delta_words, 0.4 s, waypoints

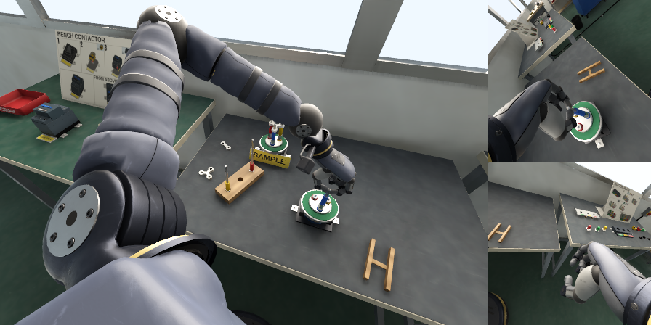R 495 365 -183, -17 97 19, 76 0 65, 11, tips 17 28 106, 18 66 108, 6 43 74, -10 40 66, -21 39 59. L 223 457 319, 0 100 1, -95 0 31, 0, tips 18 -37 106, 19 -54 108, 7 -45 63, -10 -42 56, -22 -42 51. Base. Head 50 47. Camera 606, 0 73 68, 100 0 0

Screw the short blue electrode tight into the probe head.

R right 0 close 1t500500500i500500500m500500500r500500499l500500500 L near 2 cw 29t502484491i504516489m500500500r499501501l501500500 B500500500
